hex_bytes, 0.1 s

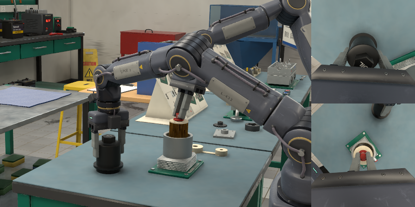R 80 345 1498, -25 95 -19, -60 0 80, 15. L -125 454 1459, 1 100 0, 84 -1 54, 71. Camera 514, 1 21 98, 100 -3 0

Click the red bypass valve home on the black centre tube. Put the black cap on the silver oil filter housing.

8008008008008008009F97FF800800800800800677
